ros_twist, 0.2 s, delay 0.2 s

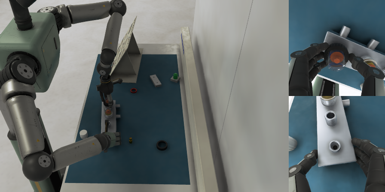R 360 -105 932, -2 71 -70, 100 3 1, 77, tips 0 -50 145, 23 40 147, 0 45 147, -23 46 146. L 332 141 965, 0 1 -100, 42 -91 -1, 51, tips 0 34 145, 23 -26 146, 0 -35 147, -23 -26 146. Base. Camera 583 -1103 2095, -3 75 -66, 100 2 -1

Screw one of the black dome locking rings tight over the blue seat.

right_twist: {linear: {x: 0.000, y: 0.000, z: 0.000}, angular: {x: 0.00, y: 0.00, z: 0.00}}
right_gripper: {position: 0.061}
right_thumb: {thumb_x: 0.000, thumb_y: 0.000, thumb_z: 0.000}
right_index: {index_x: 0.000, index_y: 0.002, index_z: -0.005}
right_middle: {middle_x: 0.000, middle_y: 0.000, middle_z: 0.000}
right_ring: {ring_x: 0.000, ring_y: 0.000, ring_z: 0.000}
left_twist: {linear: {x: -0.005, y: 0.003, z: -0.004}, angular: {x: -0.04, y: 0.01, z: -2.15}}
left_gripper: {position: 0.037}
left_thumb: {thumb_x: 0.000, thumb_y: 0.000, thumb_z: 0.000}
left_index: {index_x: 0.000, index_y: 0.000, index_z: 0.000}
left_middle: {middle_x: 0.000, middle_y: 0.000, middle_z: 0.000}
left_ring: {ring_x: 0.000, ring_y: 0.000, ring_z: 0.000}
cmd_vel: {linear: {x: 0.000, y: 0.000}, angular: {z: 0.00}}
